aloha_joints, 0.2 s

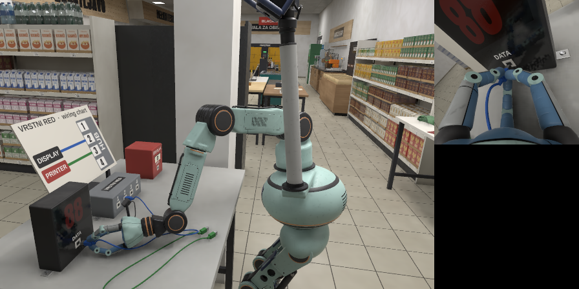R joints -61 70 82 23 -62 138, 397 654 46, 74 65 -15, 19 -42 -89, 5, tips 0 -12 146, 4 3 143, -11 9 146. Torso joints 274. Base. Camera -285 1218 599, 42 -86 -29, -90 -44 2
[-1.070, 1.230, 1.435, 0.405, -1.080, 2.412, 0.03, 0.000, -0.012, 0.146, 0.004, 0.003, 0.143, -0.011, 0.009, 0.146, 0.274, 0.000, 0.000, 0.000]

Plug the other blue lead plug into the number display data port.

[-1.058, 1.248, 1.410, 0.372, -1.087, 2.432, 0.00, 0.000, -0.002, 0.141, -0.002, -0.001, 0.139, 0.002, -0.001, 0.138, 0.274, 0.000, 0.000, 0.000]
